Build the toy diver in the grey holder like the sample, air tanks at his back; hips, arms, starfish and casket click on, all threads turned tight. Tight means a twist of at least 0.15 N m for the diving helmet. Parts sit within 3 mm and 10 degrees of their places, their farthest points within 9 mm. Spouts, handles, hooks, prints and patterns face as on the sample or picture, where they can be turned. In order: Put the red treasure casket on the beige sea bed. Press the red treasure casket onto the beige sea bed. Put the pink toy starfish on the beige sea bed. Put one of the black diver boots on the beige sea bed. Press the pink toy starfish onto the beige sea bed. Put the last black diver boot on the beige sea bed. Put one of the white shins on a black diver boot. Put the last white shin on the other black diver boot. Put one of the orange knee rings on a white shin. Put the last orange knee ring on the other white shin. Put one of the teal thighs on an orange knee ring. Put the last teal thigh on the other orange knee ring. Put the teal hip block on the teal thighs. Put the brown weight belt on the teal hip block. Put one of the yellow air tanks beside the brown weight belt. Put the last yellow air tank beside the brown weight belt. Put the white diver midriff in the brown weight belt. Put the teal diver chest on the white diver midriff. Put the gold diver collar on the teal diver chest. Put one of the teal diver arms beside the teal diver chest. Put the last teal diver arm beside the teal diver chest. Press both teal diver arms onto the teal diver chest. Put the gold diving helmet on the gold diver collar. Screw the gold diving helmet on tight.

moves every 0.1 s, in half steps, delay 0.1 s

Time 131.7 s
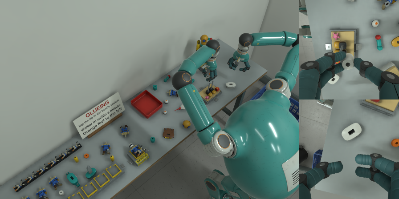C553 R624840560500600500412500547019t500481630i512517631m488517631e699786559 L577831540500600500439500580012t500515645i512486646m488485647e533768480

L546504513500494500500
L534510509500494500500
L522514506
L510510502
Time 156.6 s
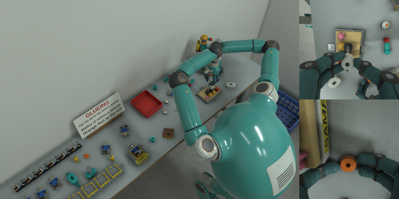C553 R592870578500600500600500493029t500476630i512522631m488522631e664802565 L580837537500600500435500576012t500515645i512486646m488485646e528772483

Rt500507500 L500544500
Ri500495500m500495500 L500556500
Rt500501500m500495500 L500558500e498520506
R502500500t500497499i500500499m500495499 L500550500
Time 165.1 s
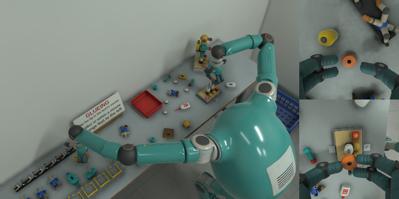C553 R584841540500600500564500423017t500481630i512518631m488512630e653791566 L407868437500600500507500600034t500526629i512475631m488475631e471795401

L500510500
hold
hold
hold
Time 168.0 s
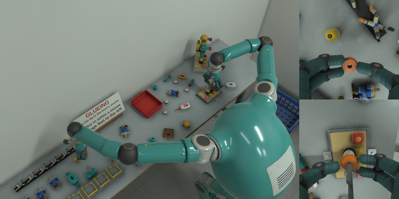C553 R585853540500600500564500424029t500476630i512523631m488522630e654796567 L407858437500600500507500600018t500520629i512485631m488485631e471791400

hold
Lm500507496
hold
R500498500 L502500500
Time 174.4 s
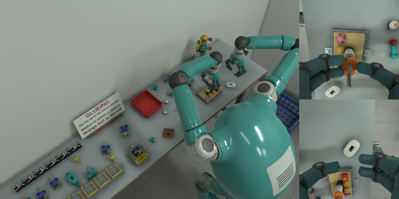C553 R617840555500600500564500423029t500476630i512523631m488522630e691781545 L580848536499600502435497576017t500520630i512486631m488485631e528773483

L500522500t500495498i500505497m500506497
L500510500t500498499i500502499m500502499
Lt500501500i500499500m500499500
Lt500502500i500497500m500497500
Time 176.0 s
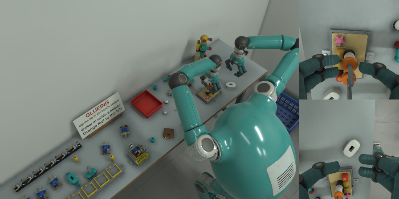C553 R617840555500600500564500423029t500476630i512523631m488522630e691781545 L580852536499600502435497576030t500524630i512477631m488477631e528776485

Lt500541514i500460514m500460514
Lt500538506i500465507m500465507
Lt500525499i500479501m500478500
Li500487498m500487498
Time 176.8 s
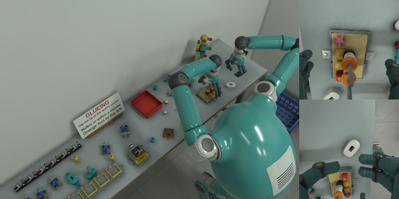C553 R617840555500600500564500423029t500476630i512523631m488522630e691781545 L580852536499600502435497576126t500575646i512427646m488426647e528776485

L464498495500490500500
L442498493500486500500
L420498489500480498500
L402496485498474498500
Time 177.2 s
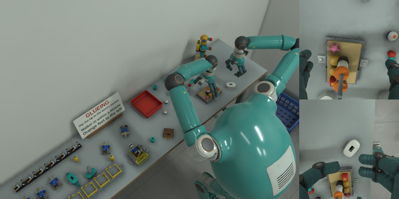C553 R618840555500600500564500423029t500476630i512523631m488522630e691781545 L570852534499600502428497570126t500575645i512426646m488426647e518774480

L392496490498470498500t500491500i500509500m500508500
L390496498500470500500t500488500i500512500m500512500
L388496506500468500500t500489500i500512500m500511500
L390496516498468500500t500491499i500511499m500510499
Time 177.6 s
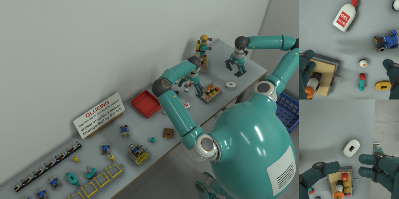C553 R617840555500600500564500423029t500476630i512523631m488522630e691781545 L546851532499600502415499552113t500566646i512435647m488435647e504774471

L392496526498470500500t500493500i500511500m500511500
L394496534500470500500t500494500i500512500m500511500
L399494544500470500500t500494500i500512500m500512500
L401496549500470500500t500494500i500512500m500511500
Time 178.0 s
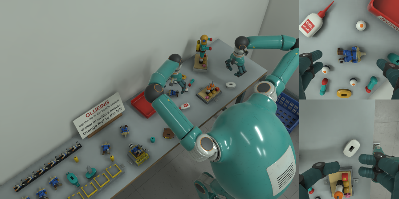C553 R617840555500600500564500423029t500476630i512523631m488522630e691781545 L522850538500600501405500530092t500558646i512448647m488447647e499778469

L411496551500474500500t500493500i500512500m500511500
L425498547500478500500t500492500i500512500m500512500
L445496537500482502500t500491500i500512500m500512500
L464498525500488502500t500491500i500512500m500512500
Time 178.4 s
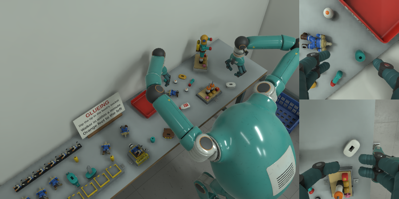C553 R617840555500600500564500423029t500476630i512523631m488522630e691781545 L504850549501600500401501511071t500549646i512462647m488461647e504785475

L480498512502494502500t500491500i500511500m500512500
Lt500491500i500505500m500505500
L494500504500500500500t500489500i500504500m500506500
L496502502t500488500m500503500
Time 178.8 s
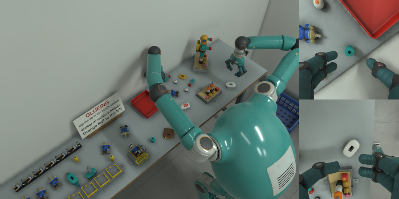C553 R618840555500600500564500423029t500476630i512523631m488522630e691781545 L501849551500600500400500507048t500538646i512472647m488471647e505786476

Lt500497499i500504499m500505499
Lt500494498i500507498m500507498
L500506500t500500499i500501500m500500499
L500514500t500496500m500498500
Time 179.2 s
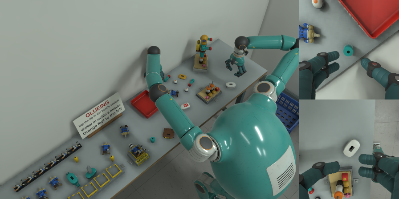C553 R617840555500600500564500423029t500476630i512523631m488522630e691781545 L500849551500600500400500507036t500530645i512476646m488476646e505786476

L498530500i500497501m500497501
L498546502498502500500
L500550502
L498548500500502498500t500498500i500501500m500501500
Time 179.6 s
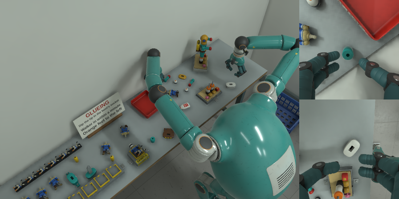C553 R617840555500600500564500423029t500476630i512523631m488522630e691781545 L500855551500600500400500507033t500526645i512475646m488475646e505789477

L498538500
L498526500t500495499i500504499m500504499
L500512500t500492497i500507498m500507498
L500504500t500491497i500508498m500508498
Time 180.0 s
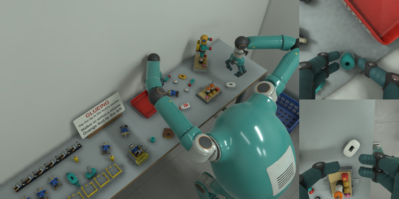C553 R617840555500600500564500423029t500476630i512523631m488522630e691781545 L500864551500600500400500508028t500522645i512477646m488476646e504794477

Lt500501501i500499501m500500501
Lt500505503i500498502m500502502
Lt500502501i500499501m500499501
Lt500495499i500504499m500504499
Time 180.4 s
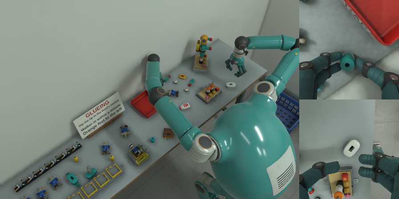C553 R617840555500600500564500423029t500476630i512523631m488522630e691781545 L500864551501600500400501508024t500521645i512479646m488480647e504794477

Lt500499500i500501500m500501500
Lt500497501i500504501m500504501
Lt500503501i500503501
Li500505500m500505500
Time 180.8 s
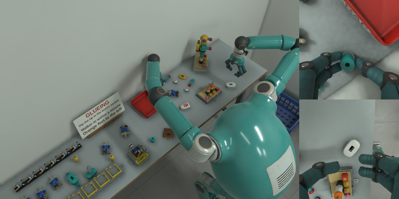C553 R617840555500600500564500423029t500476630i512523631m488522630e691781545 L500864551501600500400501508020t500519645i512481647m488482647e504794477

Lt500499499i500501499m500502499
Lt500493498i500502499m500503499
Lt500488496i500504498m500504498
Lt500488496i500507498m500507497
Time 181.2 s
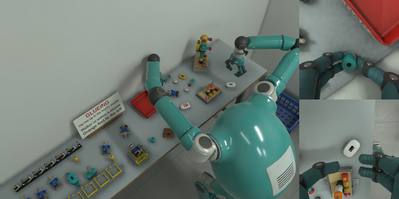C553 R617840555500600500564500423029t500476630i512523631m488522630e691781545 L500864551501600500400501508018t500519645i512483646m488484647e504794477

hold
L500494500t500491497m500508497
L500482500
L500464500
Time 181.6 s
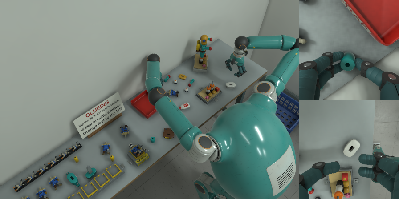C553 R617840555500600500564500423029t500476630i512523631m488522630e691781545 L500863551501600500400501508016t500517645i512483647m488484646e504793477

L500446500
L500448500
L500462500e508476500
L500478500
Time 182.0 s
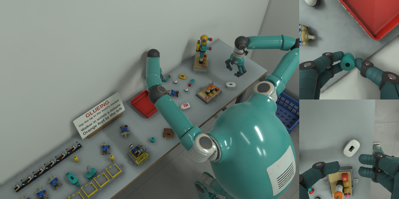C553 R618840555500600500564500423029t500476630i512523631m488522630e691781545 L500853551501600500400501508016t500517645i512483647m488484646e505788477

hold
hold
L512498498500502500500
L530492494500508500500
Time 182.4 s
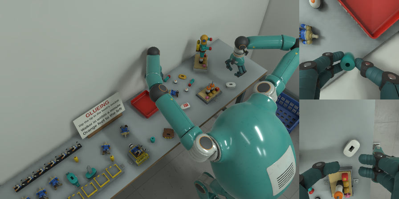C553 R617840555500600500564500423029t500476630i512523631m488522630e691781545 L500851551501600500400501508016t500517645i512483647m488484646e505787477

L556484489500514500500
L580478487500520500500
L600472483500524500500
L612468478500528500500
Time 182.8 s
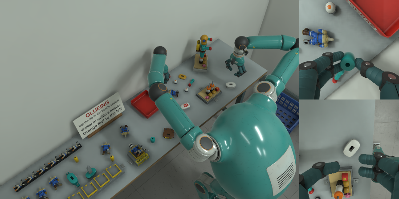C553 R617840555500600500564500423029t500476630i512523631m488522630e691781545 L512848549500600500402500518016t500517645i512483647m488484646e505782475

L618468478500530500500
L618468478500530500500
L614468478500528500500
L610468480498528500500
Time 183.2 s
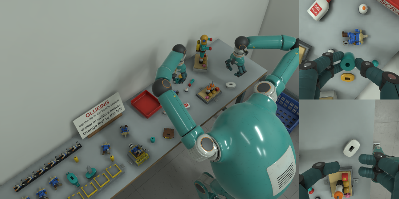C553 R618840555500600500564500423029t500476630i512523631m488522630e691781545 L537841545500600500408500539016t500517645i512483647m488484646e510774475

L596474483498524498500
L578480485500520498500
L562484489500516500500
L552486491500514500500e530486506
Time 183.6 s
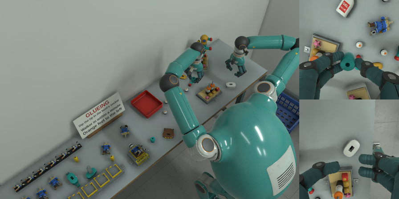C553 R618840555500600500564500423029t500476630i512523631m488522630e691781545 L558835541500600500417500556016t500517645i512483647m488484646e518769478

L550488491500512498500e528488506
L550488491500512500500
L552488491500514500500
L552492491500514500500
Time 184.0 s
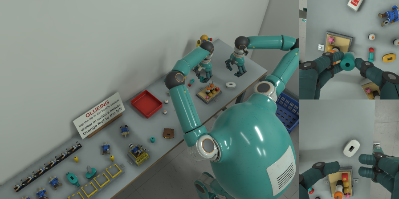C553 R617840555500600500564500423029t500476630i512523631m488522630e691782545 L571832538500600500424500565016t500517645i512483647m488484646e527767480

L550496491500516500500
L548498491500516500500
L538506491500514500500
L526512494500510500500
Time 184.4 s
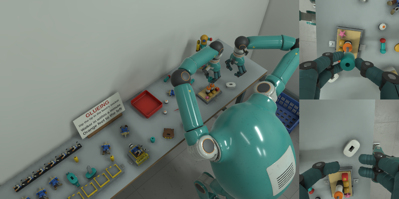C553 R618840555500600500564500423029t500476630i512523631m488522630e691782545 L581831537500600500431500573016t500517645i512483647m488484646e531766481

L512510498500506498500i500508497
hold
hold
L500500500
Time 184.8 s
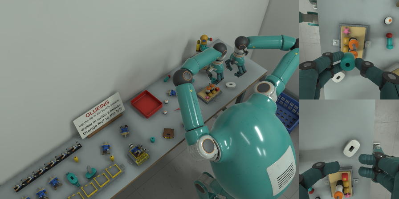C553 R617840555500600500564500423029t500476630i512523631m488522630e691782545 L584833536500600500435500576016t500517645i512483646m488484646e533767482

hold
L490502502
L480504502498500500500
L478504502496500498500
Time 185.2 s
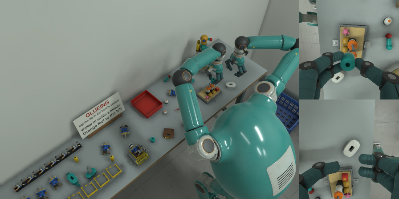C553 R618840555500600500564500423029t500476630i512523631m488522630e691781545 L582833536500600500435500576016t500517645i512483646m488484646e532768482

L482506502
L490508502
L496510500
L498512500
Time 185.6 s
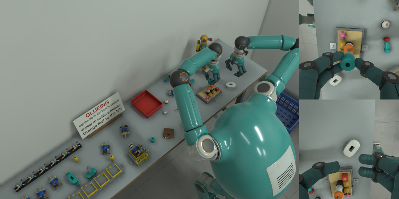C553 R617840555500600500564500423029t500476630i512523631m488522630e691781545 L580835537501600498435502576016t500517645i512483646m488484646e530769482

L498510500
L500506500
hold
hold
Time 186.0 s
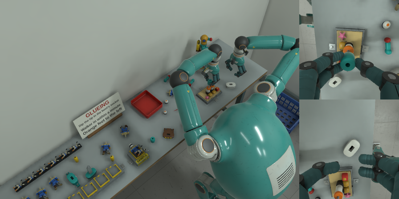C553 R617840555500600500564500423029t500476630i512523631m488522630e691781545 L580836537501600498435502576016t500517645i512483646m488484646e529770482

hold
L500510500
L500520500
L500532500
L500536500
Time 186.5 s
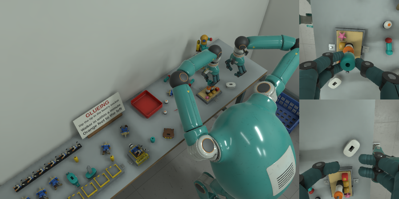C553 R617840555500600500564500423029t500476630i512523631m488522630e691781545 L580839536501600498435502576016t500517645i512483646m488484646e529772483

L500530500
L500518500t500493498i500506498m500506498
L500508500t500498499i500502499m500502499
Lt500501500i500499500m500499500
